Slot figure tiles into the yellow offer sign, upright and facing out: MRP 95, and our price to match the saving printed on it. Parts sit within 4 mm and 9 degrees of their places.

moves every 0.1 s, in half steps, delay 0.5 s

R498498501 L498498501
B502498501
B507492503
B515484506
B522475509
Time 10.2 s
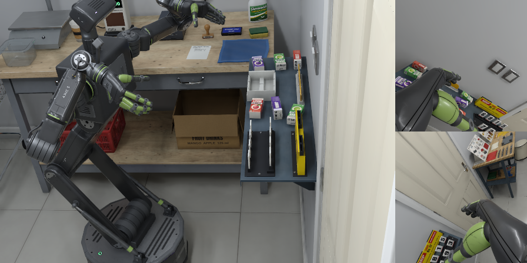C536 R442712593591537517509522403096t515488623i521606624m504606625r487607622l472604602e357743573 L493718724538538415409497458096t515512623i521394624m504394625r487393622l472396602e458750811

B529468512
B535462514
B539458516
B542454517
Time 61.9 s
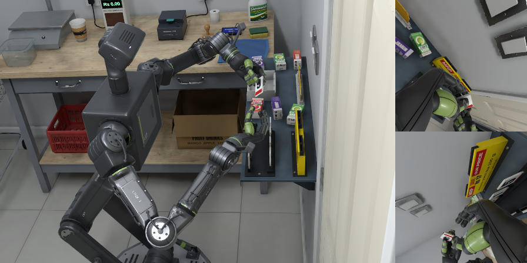C536 R526750606522447582569568525027t515526625i524568626m507567626r490540566l479539559e445790516 L532740638522513403427436475000t515462624i524448625m506447625r490458556l478458551e482758739

R491498425
R493498453
R495498478
R498498495
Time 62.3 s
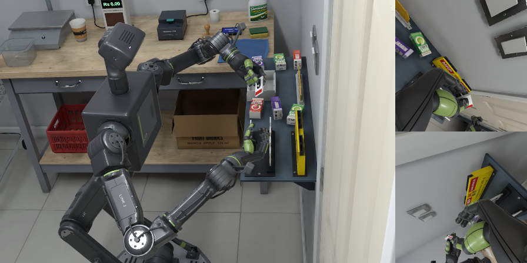C536 R524750583523447582569568524027t515526625i524568626m507567626r490540566l479539559e431788508 L532740638522513403427437475000t515462624i524448625m506447625r490458556l478458551e482758739

hold
R498498501
hold
L500500500505502496500
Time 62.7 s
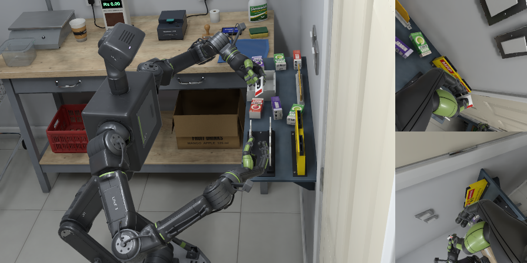C536 R522750566523447582569568525026t515526625i524568626m507567626r490540566l479539559e424789506 L532740638522513403427437475000t515462624i524448625m506447625r490458556l478458551e482758738

L504502500510506493500
L509504500517510488500
L513506499524512485500
L515506500527512482500
L514506498527512482500
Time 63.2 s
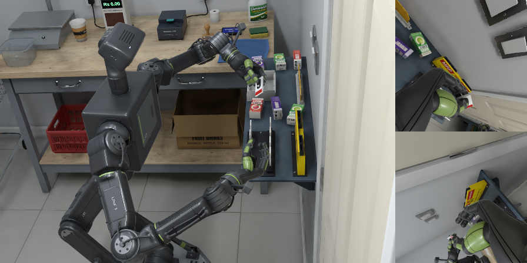C536 R522750565522447582569568525026t515526625i524568626m507567626r490541566l479539559e424789506 L533740638522513403427437475000t515462624i524448625m506447625r490458556l478458551e482758738

L513508501528512484500
L513510501528514484500
L515510500526514484500
L515510500527514486500
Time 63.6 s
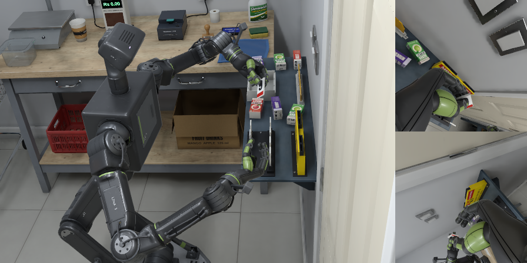C536 R522750565522447582569568525026t515526625i524568626m507567626r490540566l479539559e424789506 L535741638517523404420446473000t515462624i524448625m506447625r490458556l478458551e483757737

L514508503527514486500t501489496i499503499m500506497r500499500
L514510503529516485500
L514512503529516485500
L512510503527516486500e510488489
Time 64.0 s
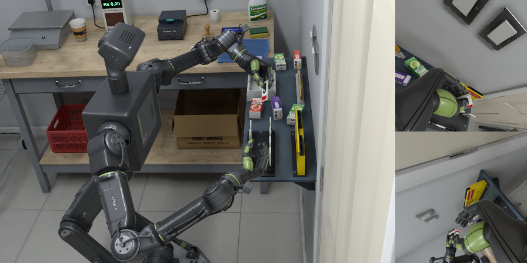C536 R522750565522447582569568525026t515526625i524568626m507567626r490541566l479539559e424789506 L538744638511541409412462472000t515462624i524448625m506447625r490458556l478458551e486756735

L512510503527516486500e507488495
L513510505527516486500
L513510505527518488500
L513510505528518490500
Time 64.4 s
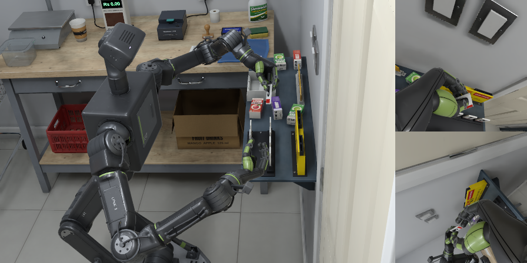C536 R522750565522447582569568525026t515526625i524568626m507567626r490541566l479539559e424789506 L541748639506557418406477477000t515462624i524447625m506447625r490457556l478458551e489755732

L511508506528518490500
L511510506527518488500
L513510505527516488500
L519510505524514490500
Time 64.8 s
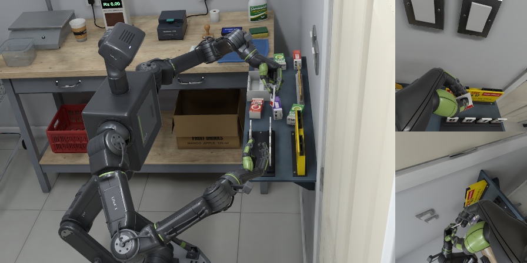C536 R522750565522447582570568525026t515526625i524568626m507567626r490540566l479539559e424789506 L545751640504572431402491485000t516462624i524447625m507447625r490457556l478458551e491753730

L533512501515510495500
L547514497507504497500
L557516495
L557516495
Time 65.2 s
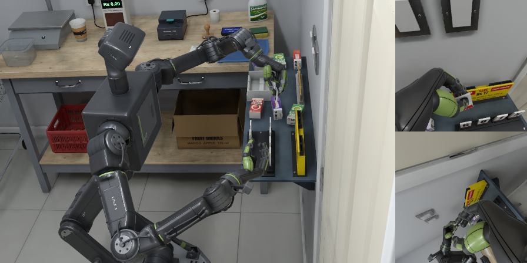C536 R522750565522447582569568525026t515526625i524568626m507567626r490540566l479539559e424789506 L548754642501585448400500498000t516462624i524447625m507447625r490457556l478458551e493751727

L549512496
L536508497
L517502499
L504498500500500500500
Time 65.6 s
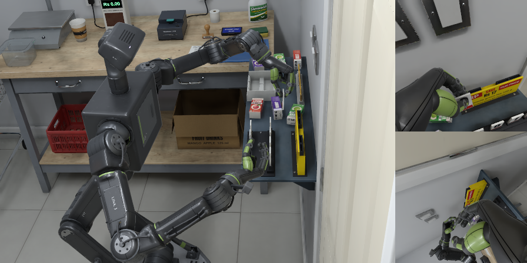C536 R522750565522447582569568525026t515526625i524568626m507567626r490540566l479539559e424789506 L555757642501591459400504506000t516462624i524447625m507447625r490457556l478458551e496751723

hold
hold
hold
hold
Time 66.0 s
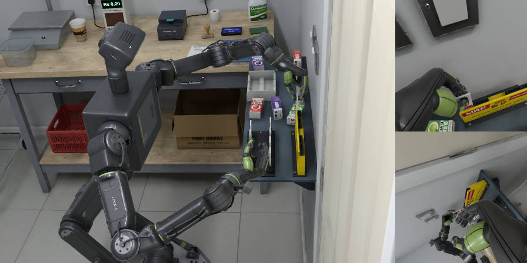C536 R522750565522447582569568525026t515526625i524568626m507567626r490541566l479539559e424789506 L566761641502591459400505507000t516462624i524447625m507447625r490457556l478458551e499752718

hold
L497498503
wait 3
L501502502499502498500
L503508501497506497500
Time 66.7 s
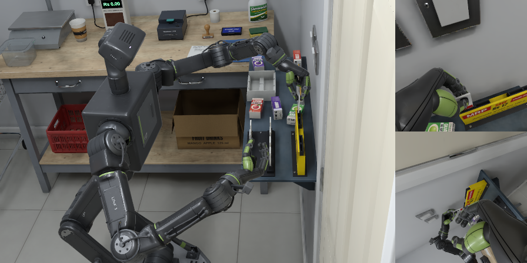C536 R522750565522447582569568525026t515526625i524568626m507567626r490541566l479539559e424789506 L567761641501591459400505507000t516462624i524447625m507447625r490457556l478458551e500752718

L503512501
L501512502
L498514501
L496516500
L498516501
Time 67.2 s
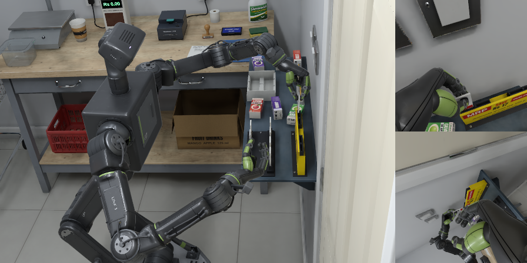C536 R522750565522447582569568525026t515526625i524568626m507567626r490540566l479539559e424789506 L567761642502591459400505507000t516462624i524447625m507447625r490457556l478458551e499752718

L498516501
L498514501
L498510501
Le499496503
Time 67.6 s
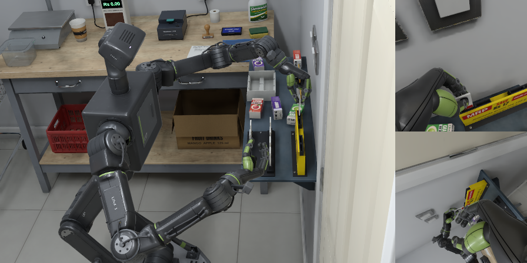C536 R522750565522447582569568525026t515526625i524568626m507567626r490540566l479539559e424789506 L568764642501591458401506509000t516462624i524447625m507447625r490457556l478458551e499755719

hold
hold
hold
hold
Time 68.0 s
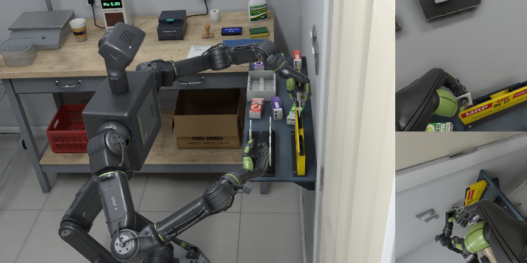C536 R522750565522447582569568525026t515526625i524568626m507567626r490540566l479539559e424789506 L568768642501591458401506509000t516462624i524447625m507447625r490457556l478458551e498756720

L496498500t501493498i499503499m499505498
L496496500t500497499i500501499m500502499
L498496501t500501500i500499500m500499500
L498492501t500503500i500497500m500497500
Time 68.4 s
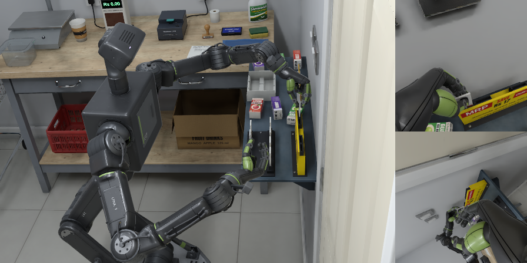C536 R522750565522447582569568525026t515526625i524568626m507567626r490540566l479539559e424789506 L568769642502591458401506509000t516462624i524447625m507447625r490457556l478458551e498756720

L498476501t500505500i500495500m500495500
L497456497t500510500i500489500m500488500r500501502l500501504
L486444482t500507500i500491500m500490500r500502506l500501503
L471444464500498500500r500501504l501502506
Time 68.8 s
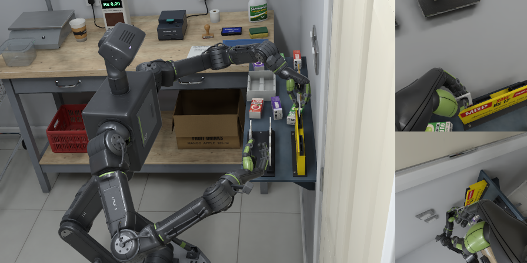C536 R522750565522447582569568525026t515526625i524568626m507567626r490541566l479539559e424789506 L567769641501591458401506509000t516462624i524447625m506447625r490457556l478458551e498756720

L455470441501498502500t499501500l500501503
L444500422502498504500r500502503l500500503
L439518415500496504500r500502504l500500502
L436518414500496504500e521498449
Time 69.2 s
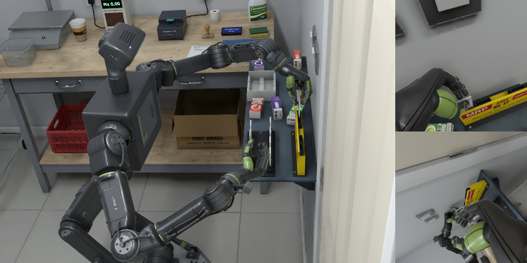C536 R522750565522447582569568525026t515526625i524568626m507567626r490540566l479539559e424789506 L568764641501590457401506509011t516468624i524441625m506441625r490457557l478459552e499754719

L436520414500496504500r500500502e520496450
L437518416500496504500l501500501
L438520418500496504500r500499501
L442526423
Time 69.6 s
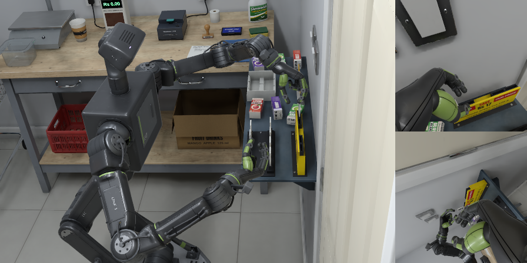C536 R522750565522447582570567525026t515526625i524568626m507567626r490540566l479539559e424789506 L559758629501591458400504508022t515472624i524435625m506435625r490459561l478460557e502751712

L458548444501498502500
L476566469
L489570490
R500496504500500500500 L496562500
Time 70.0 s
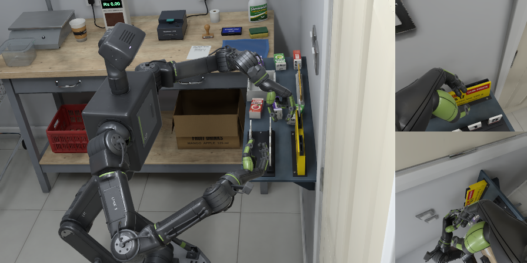C536 R522750565522447582569568525026t515526625i524568626m507567626r490540566l479539559e424789506 L546763611499591458400501504022t515472624i524435625m506435625r490460565l478461558e507750701

L497548503e495526509
L499534503e497514508
R496498502 L499518503
hold
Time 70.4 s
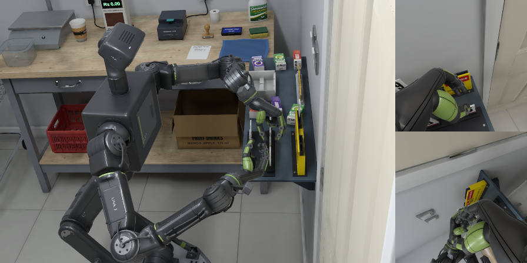C536 R522750565522447582569567525026t515526625i524568626m507567626r490540566l479539559e424789506 L537773598499591458400500503022t515472624i524435625m506435625r490460566l479460559e509755691

hold
hold
hold
hold
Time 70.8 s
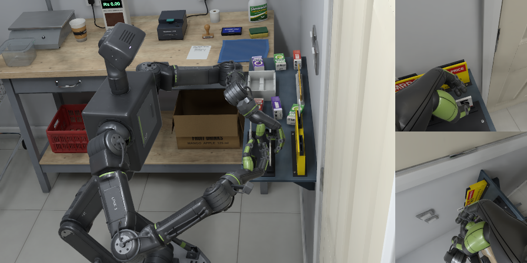C536 R522750565522447582569567525026t515526625i524568626m507567626r490540566l479539559e424789506 L537784597499591458400500503022t515472624i524435625m506435625r490460566l479460559e508761692

L500496504
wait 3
L498498501t500495500i500504500m500505500
hold
L498498501498500501500i500505500
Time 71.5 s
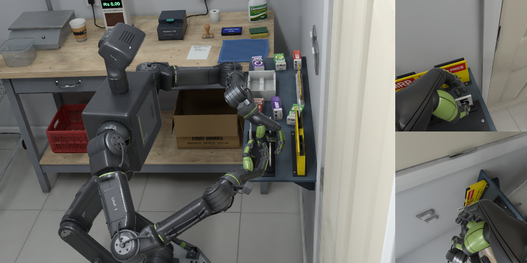C536 R522750565522447582569567525026t515526625i524568626m507567626r490541566l479539559e424789506 L537785598499591458400500503022t515472624i524435625m506435625r490460566l479460559e508761693

Lt500496500i500505500m500505500
Lt500496500i500505500m500505500
Li500505500m500505500
Lt500496500i500505500m500505500
Lt500496500i500505500m500505500
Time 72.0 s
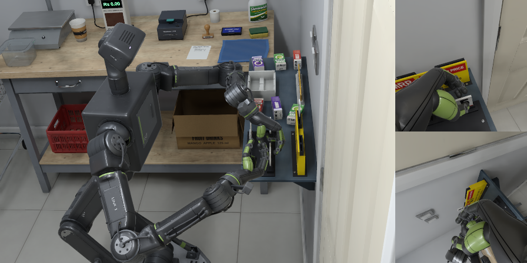C536 R522750565522447582569567525026t515526625i524568626m507567626r490541566l479539559e424789506 L537785597499591458400500503015t515468624i524438625m506439625r490460566l479460559e508761693

Lt500496500i500505500m500505500
L499494503t500498499i499501499m500501499
L496482502t501493497i499502498m499502497r500500499l500500499
L498466501t501488496i498503498m499504497r500500497l500500497
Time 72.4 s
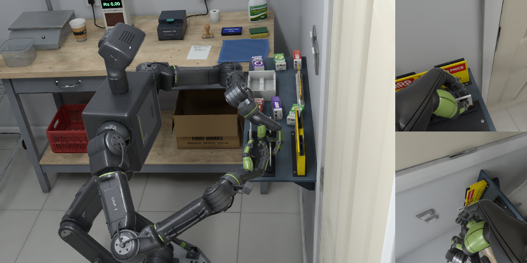C536 R522750565522447582569567525026t515526625i524568626m507567626r490540566l479539559e424789506 L537785597498590457400499503005t515464624i524444625m506444625r490460566l479460559e508761693

L499444503
L498428505t501490497i499505499r500500497
L502412510i499506498m500505498r500500497l501499498
L509406520l501499498e503444503
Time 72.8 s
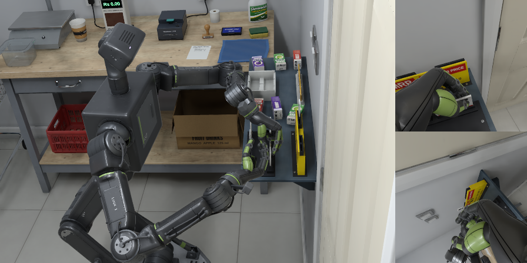C536 R522750565522447582569567525026t515526625i524568626m507567626r490540566l479539559e424789506 L537784597498590457400499503002t515463625i524447625m507446626r490460566l479460559e508761693

L523430549r500500497l501499498
L537460575r500500497l500500498
L548484590500500500500
L549496592r500499498l500500498
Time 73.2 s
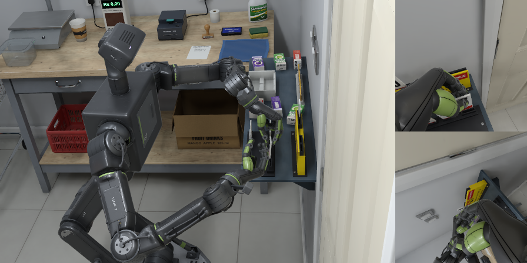C536 R522750565522447582569567525026t515526625i524568626m507567626r490541566l479539559e424789506 L537772598498590457400499503000t515461624i524446626m506446625r490460562l479460556e509756691

L549500592
R498498501 L552500584
L560502563i499505498r499499499l500499499
L565502539e498496505
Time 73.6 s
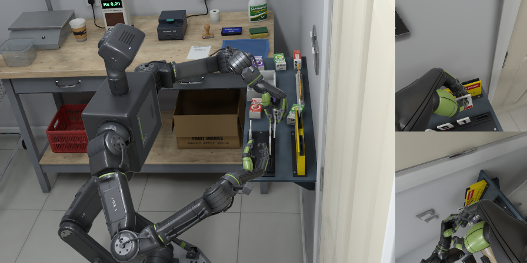C536 R522750565522447582569567525026t515526625i524568626m507567626r490540566l479539559e424789506 L543759609498590457400499503000t515461624i524447625m506446625r490460559l479459553e508748697

L557502515
L540500502r500499499
L519500498
hold
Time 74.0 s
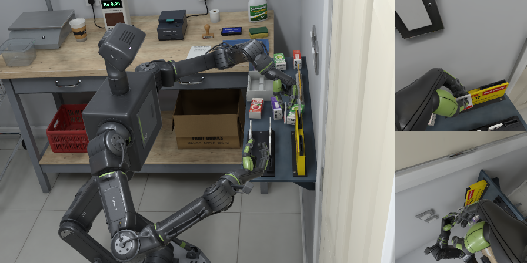C536 R522750565522447582569568525026t515526625i524568626m507567626r490541566l479539559e424789506 L555759628498591458400499503000t515461624i524447625m506446625r491459557l479459552e503751710

hold
hold
L498498501
hold
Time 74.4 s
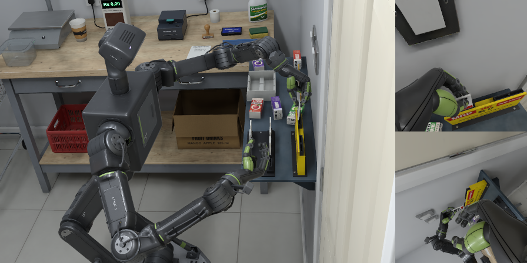C536 R522750565523447582569568525026t515526625i524568626m507567626r490541566l479539559e424789506 L566760631498591458400499503000t515461624i524447625m506446625r490458556l478458551e504750710

L497498499
L497498499
L497498499
hold
hold
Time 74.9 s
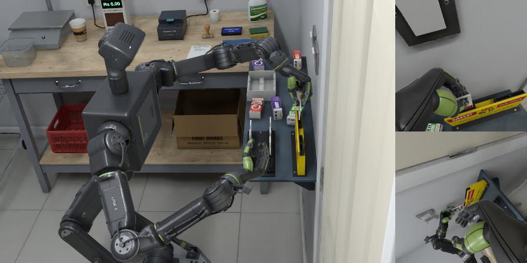C536 R522750565523447582569568525026t515526625i524568626m507567626r490540566l479539559e424789506 L566760631498591458400499503000t515461624i524447625m506446625r490458556l478458551e504750709

L498502501500502496500
L497506499499502494500
L498510501
L498512501
L498516501
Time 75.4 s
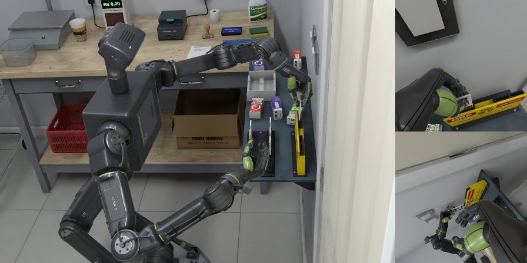C536 R522750565522447582569567525026t515526625i524568626m507567626r490540566l479539559e424789506 L566760630498591458400499503000t515461624i524447625m506446625r490458556l478458551e504750709

L498516501
L498516501
L496516502
L496514502
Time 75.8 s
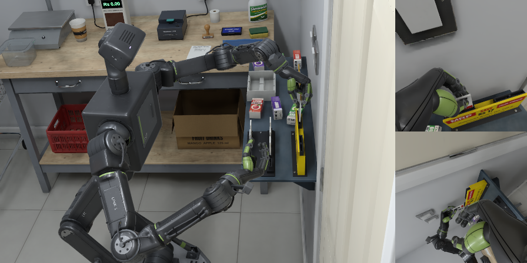C536 R522750565522447582569567525026t515526625i524568626m507567626r490541566l479539559e424789506 L566762630500591458400502504000t515461624i524447625m506446625r490458556l478458551e504751710

L498508501
hold
hold
Lt500495498i499502499m500503498
